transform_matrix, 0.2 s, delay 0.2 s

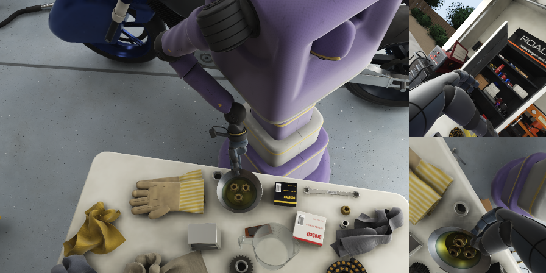R 156 -324 46, 84 -45 -30, -27 14 -95, 0, tips 17 36 105, 26 49 106, 7 49 106. L 396 70 473, 12 -99 -5, -99 -11 -3, 83, tips 17 11 104, 26 -92 107, 7 -92 107. Camera 569 -589 1263, -43 18 -88, 55 83 -10
right matrix: -0.473 -0.265 0.840 0.156 -0.881 0.145 -0.450 -0.324 -0.002 -0.953 -0.302 0.046; gripper: 0.000; thumb: 0.017 0.036 0.105; index: 0.026 0.049 0.106; middle: 0.007 0.049 0.106
left matrix: -0.021 -0.993 0.116 0.396 -0.055 -0.115 -0.992 0.070 0.998 -0.027 -0.052 0.473; gripper: 0.083; thumb: 0.017 0.011 0.104; index: 0.026 -0.092 0.107; middle: 0.007 -0.092 0.107

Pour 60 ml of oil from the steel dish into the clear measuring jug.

right matrix: -0.473 -0.259 0.842 0.156 -0.881 0.141 -0.451 -0.324 -0.002 -0.956 -0.295 0.047; thumb: 0.020 0.058 0.094; index: 0.026 0.034 0.099; middle: 0.007 0.041 0.102
left matrix: -0.022 -0.993 0.116 0.396 -0.055 -0.115 -0.992 0.071 0.998 -0.028 -0.052 0.473
